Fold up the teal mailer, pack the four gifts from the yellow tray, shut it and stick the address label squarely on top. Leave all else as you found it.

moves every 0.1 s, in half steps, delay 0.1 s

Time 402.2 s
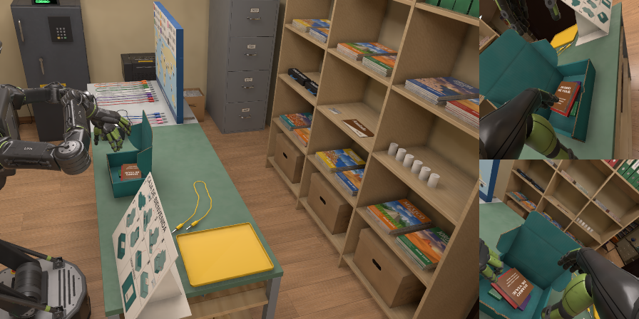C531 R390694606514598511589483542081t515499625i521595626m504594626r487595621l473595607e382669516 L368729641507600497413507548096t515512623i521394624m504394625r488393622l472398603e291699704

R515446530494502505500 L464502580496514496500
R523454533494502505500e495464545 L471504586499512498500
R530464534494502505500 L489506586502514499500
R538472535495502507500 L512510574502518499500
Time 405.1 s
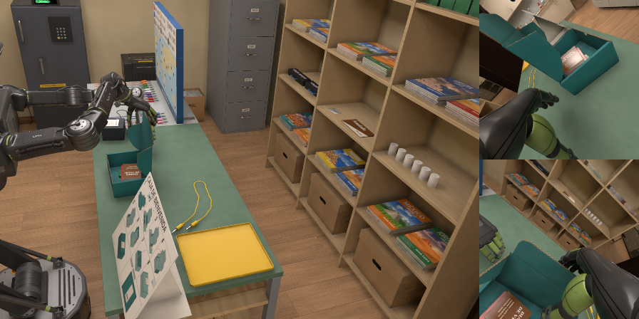C531 R411693627500600500592500539081t515499625i521595626m504594626r487595621l473595607e381664543 L402741682512599499463505593096t515512623i521394624m504394625r488393622l472398603e318696689

R443496475500502500500
R442498478
R442500478
R441506476e501498484
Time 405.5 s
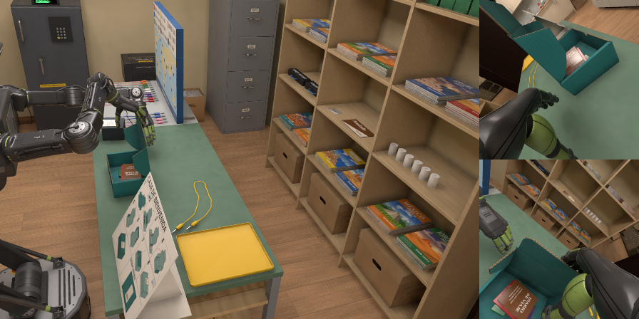C531 R401693624501600500593499538081t515499625i521595626m504594626r487595621l473595607e382664539 L402741682512599499463505593096t515512623i521394624m504394625r488393622l472398603e318696689

R441512476e501496484
R437518473e502502486
R435526472500500500500e503512492
R433536473500500500500e504518494
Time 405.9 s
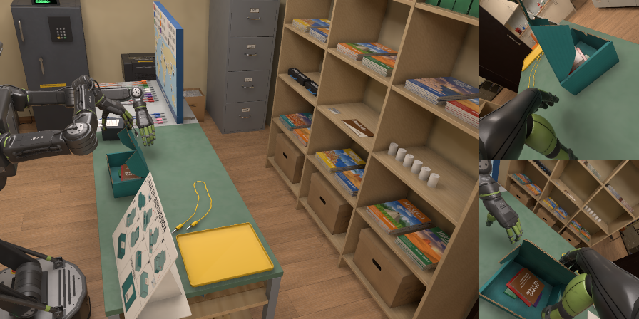C531 R387695618501600501593499538081t515499625i521595625m504595626r487595621l473595607e382664535 L402741682512599499463505593096t515512623i521394624m504394625r488393622l472398603e319696689

R434542475501500497500i499498500e501502493
R437550473i499497500e498494496
R440554474499500498500m499497500
R454544480499498498500e500502504
